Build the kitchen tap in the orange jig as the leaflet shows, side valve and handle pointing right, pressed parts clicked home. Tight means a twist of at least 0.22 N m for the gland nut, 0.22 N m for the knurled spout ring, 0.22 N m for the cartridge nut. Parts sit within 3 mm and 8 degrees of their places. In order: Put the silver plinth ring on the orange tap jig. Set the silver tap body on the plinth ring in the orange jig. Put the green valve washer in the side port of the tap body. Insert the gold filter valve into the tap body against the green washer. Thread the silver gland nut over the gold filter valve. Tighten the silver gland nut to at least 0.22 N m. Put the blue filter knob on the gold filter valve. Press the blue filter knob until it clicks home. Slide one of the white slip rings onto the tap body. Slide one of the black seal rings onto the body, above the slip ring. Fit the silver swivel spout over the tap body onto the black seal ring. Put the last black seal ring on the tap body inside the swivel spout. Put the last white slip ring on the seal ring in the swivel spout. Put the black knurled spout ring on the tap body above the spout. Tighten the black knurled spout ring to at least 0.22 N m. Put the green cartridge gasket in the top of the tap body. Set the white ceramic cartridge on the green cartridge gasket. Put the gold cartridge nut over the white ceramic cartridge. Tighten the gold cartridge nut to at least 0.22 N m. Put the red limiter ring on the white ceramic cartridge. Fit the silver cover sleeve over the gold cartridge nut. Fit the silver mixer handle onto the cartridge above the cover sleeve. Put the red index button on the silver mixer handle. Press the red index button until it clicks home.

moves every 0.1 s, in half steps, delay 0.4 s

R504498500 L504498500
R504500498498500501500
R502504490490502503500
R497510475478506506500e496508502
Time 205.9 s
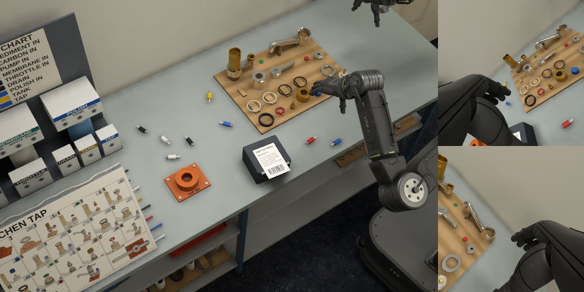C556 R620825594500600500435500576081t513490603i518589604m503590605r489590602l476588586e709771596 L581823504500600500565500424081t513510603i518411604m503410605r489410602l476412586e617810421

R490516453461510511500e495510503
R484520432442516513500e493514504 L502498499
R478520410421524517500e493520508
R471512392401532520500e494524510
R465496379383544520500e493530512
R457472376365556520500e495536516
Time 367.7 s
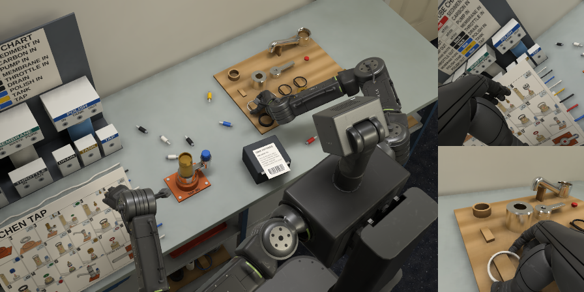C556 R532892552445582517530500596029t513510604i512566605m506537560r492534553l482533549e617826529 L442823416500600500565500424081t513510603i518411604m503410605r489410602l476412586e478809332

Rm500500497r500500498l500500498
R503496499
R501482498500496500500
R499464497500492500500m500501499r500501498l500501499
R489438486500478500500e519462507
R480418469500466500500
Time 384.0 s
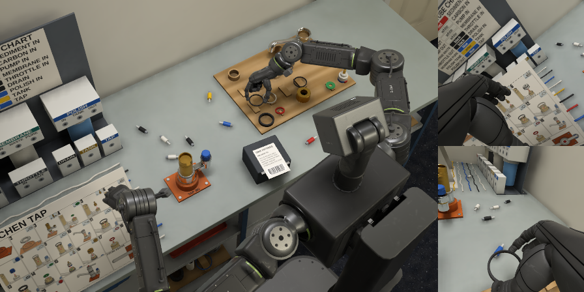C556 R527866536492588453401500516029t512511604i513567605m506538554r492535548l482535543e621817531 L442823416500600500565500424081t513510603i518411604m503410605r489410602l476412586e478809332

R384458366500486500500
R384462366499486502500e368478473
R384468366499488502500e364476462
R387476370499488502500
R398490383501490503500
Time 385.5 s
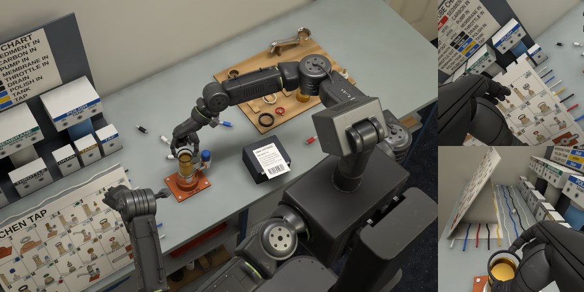C556 R475856478502587451400500495029t513511604i513567605m506538554r492536548l482535543e570812518 L442823416500600500565500424081t513510603i518411604m503410605r489410602l476412586e478809332

R501502498501498489500
R498506499500498478500t502509499i500491499
R498510499500500473500
R499510497501500476500
R503508499
R506504501
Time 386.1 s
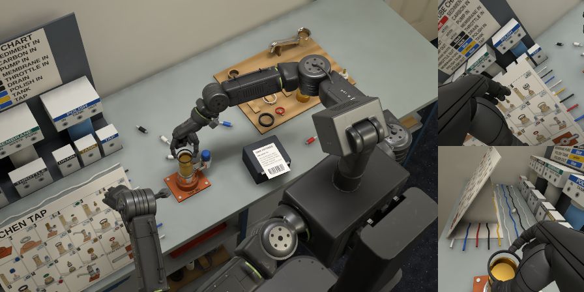C556 R475857478504588452400502495029t513511604i513567605m506538554r492536548l482535543e568812517 L442823415500600500565500424081t513510603i518411604m503410605r489410602l476412586e478809332

R509502500500500504500t499509499e504496505
R507502499501500516500
R507506499499500524500
R507506499498500526500
R504508500499500520500
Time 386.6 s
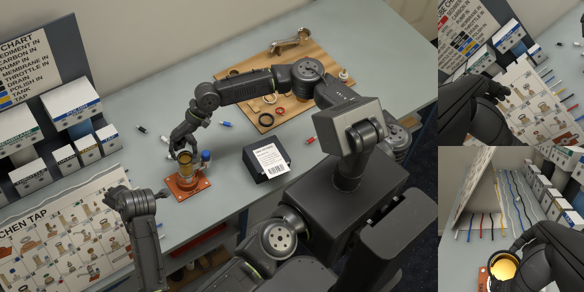C556 R475858478515586452401515495029t514511604i512567605m506538554r492536548l482535543e565811515 L442823415500600500565500424081t513510603i518411604m503410605r489410602l476412586e478809332

R503506499
hold
R503502499
hold
hold
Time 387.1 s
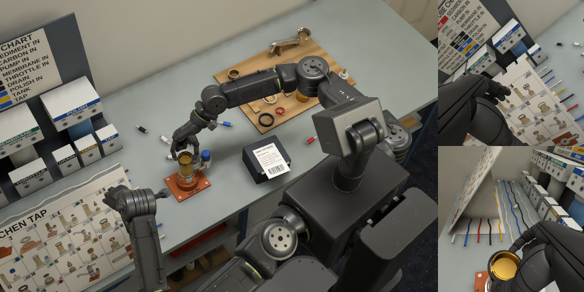C556 R475860478504587452400501495029t513511604i512567605m506538554r492536548l482535543e569813518 L442823416500600500565500424081t513510603i518411604m503410605r489410602l476412586e478809332

hold
hold
hold
hold
R504498500
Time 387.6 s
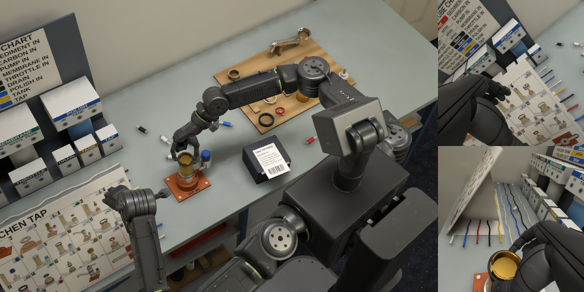C556 R475860478503588452400500495029t513511604i512567605m506538554r492536548l482535543e569814518 L442823415500600500565500424081t513510603i518411604m503410605r489410602l476412586e478809332

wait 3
R504506502487500500500
R503514504473500500500
R504524506462500499500
R504530506460500500500
R503536504467500499500
R504542502t499509499
R503546499
R503548499
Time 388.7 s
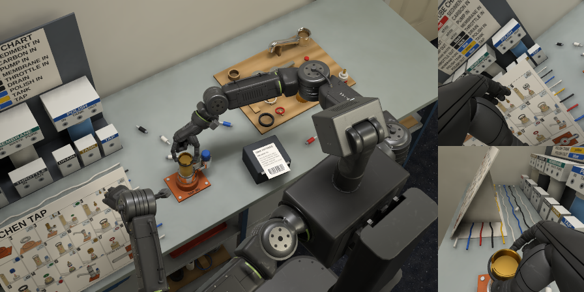C556 R475862478503580441400500495029t513511604i512567605m506538554r492536548l482535543e571822517 L442823415500600500565500424081t513510603i518411604m503410605r489410602l476412586e478809332

R503544499
R504538500
R504530500
R503522499
R502514501
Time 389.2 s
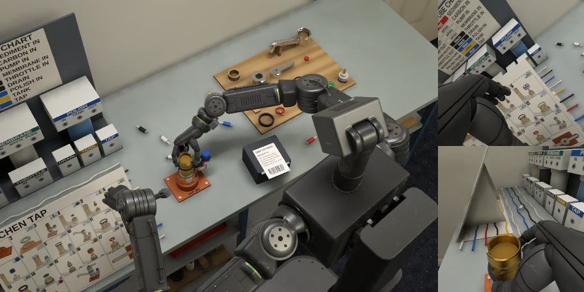C556 R475871478504573432400500495029t512511604i512567605m506538554r492536548l482535543e570831514 L442823415500600500565500424081t513510603i518411604m503410605r489410602l476412586e478809332

hold
hold
hold
hold
Rt501504500i501495500
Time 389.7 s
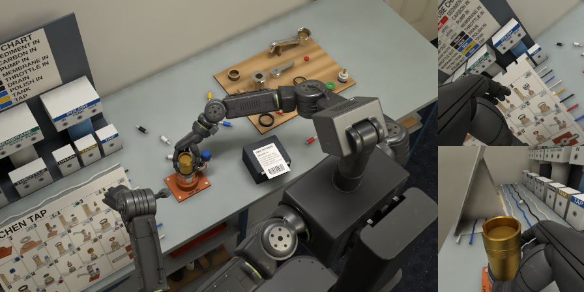C556 R475876478504573432400500495029t512511604i512567605m506538554r492536548l482535543e570834513 L442823415500600500565500424081t513510603i518411604m503410605r489410602l476412586e478809332

Rt501500500i500499500
R503496499t500499500i500501500
Rt500499500i500502500
Rt500498500i500502500
Rt500497500i500503500
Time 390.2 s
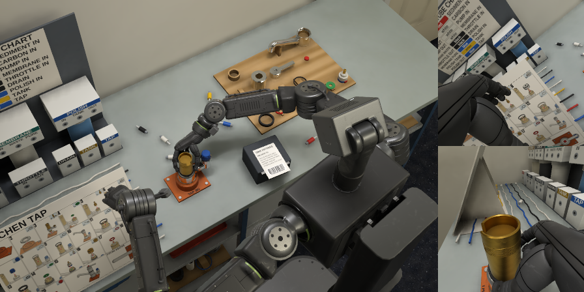C556 R475876478504573432400500495030t512510604i512567605m506538554r492536548l482535543e570834513 L442823415500600500565500424081t513510603i518411604m503410605r489410602l476412586e478809332

Rt500496500i500504500m500499503r500500501l500499502
Rm500500505r500500503
Rm500500505r500498505l501498504
Rm500500505r500499503l500500503
Rm500499504r500498503l500500503
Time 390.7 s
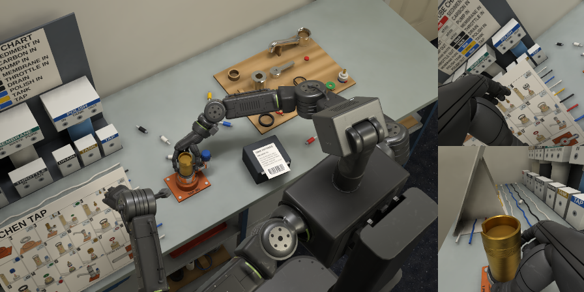C556 R475876478504573432400500495035t512507604i512571605m506538554r492536548l482535543e570834513 L442823415500600500565500424081t513510603i518411604m503410605r489410602l476412586e478809332

Rr500499503l500500502
R503492504
R503482513m499500502l501499502
R502468526e501480507
R502458539m500500501e500474509
R501450546e497470510
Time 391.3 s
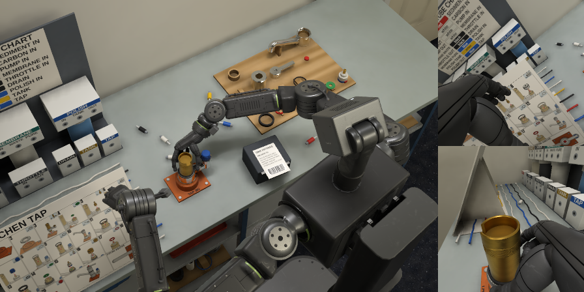C556 R475876478504573432400500495038t512504604i512573605m506536561r492533554l482534549e570834513 L442823416500600500565500424081t513510603i518411604m503410605r489410602l476412586e478809332

R501446546e495470509
R501444537m500500499e498472508
R502448523e496474507
R502456510e497478505
hold
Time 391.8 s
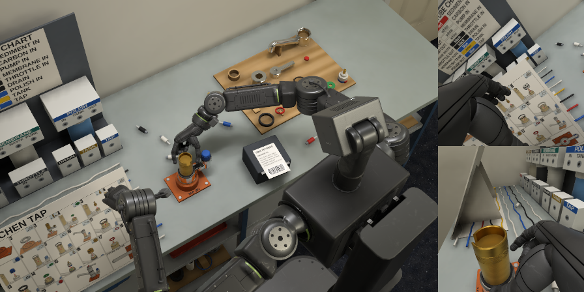C556 R475871483504573432400500495038t512504604i512573605m505536563r492533555l482533550e570830515 L442823415500600500565500424081t513510603i518411604m503410605r489410602l476412586e478809332

hold
hold
hold
hold
Ri501501500m500500501
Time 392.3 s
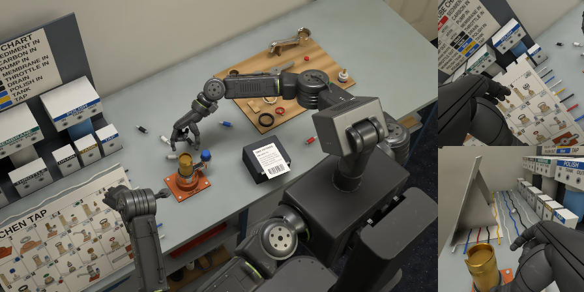C556 R474861488504573432400500495038t512504604i512573605m505536562r492533555l482533550e570825516 L442823415500600500565500424081t513510603i518411604m503410605r489410602l476412586e478809332

Rt500497501i501505501m500501510r500499504l500500501
Rt500491500i503511500m499508527r499502523l501498512
Rt500487499i504511499m498532539r497524543l499508532
Rt501489498i504510498m499550530r497548541l494535538
Rm500537515r499549522l492552523
Rm500522501r500529505l495542505
Rm500510500r501514498l499524495
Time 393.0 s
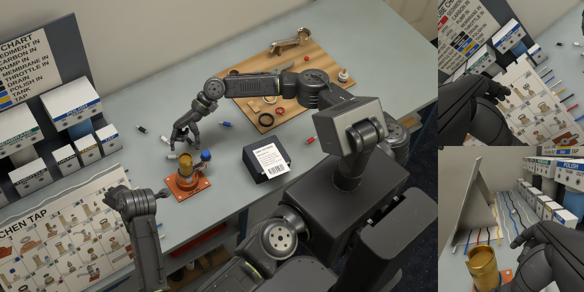C556 R474861488504573432400500495049t512499605i514582606m504540582r491532571l483531558e570825516 L442823415500600500565500424081t513510603i518411604m503410605r489410602l476412586e478809332

Rr500508499l501509496
Rr500506499l501504497 B500499500
B499492500
B497479500
B495466500
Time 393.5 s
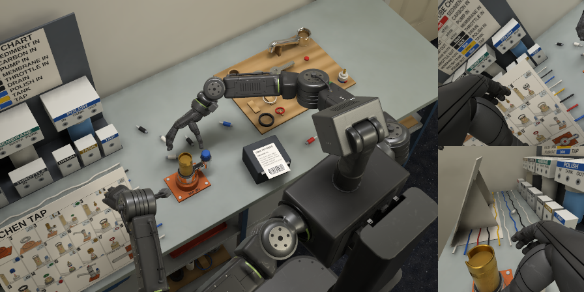C556 R474861488504573432400500495081t513490603i518589604m504588605r490586603l476585588e570825516 L442823415500600500565500424081t513510603i518411604m503410605r489410602l476412586e478809332

B493455500
B492446500
R504498500 B491440500
B491436500
B490436500
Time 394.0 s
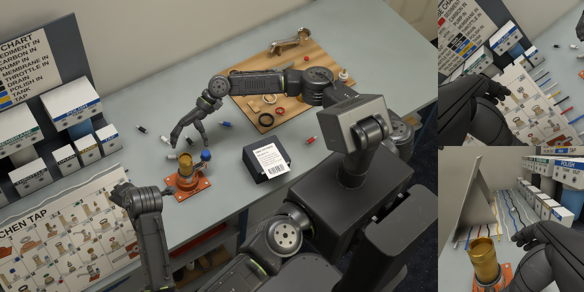C556 R483861493504573432400500495081t513490603i518589604m504589606r490590602l477585587e582825524 L450823421500600500565500424081t513510603i518411604m503410605r489410602l476412586e489808339

B491438500
B491443500
B493450500
B494460500
B496472500
